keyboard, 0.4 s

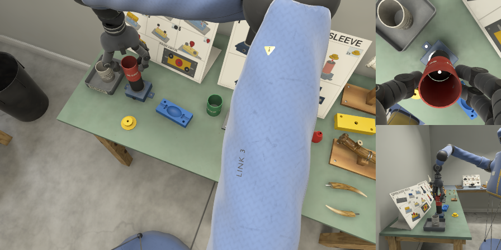R -210 732 535, -1 100 1, 95 0 30, 45, tips 0 -34 176, 15 34 178, -15 34 178. Base. Camera 901, -2 92 40, 100 2 0

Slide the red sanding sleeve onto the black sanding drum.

> f27 w1 x15
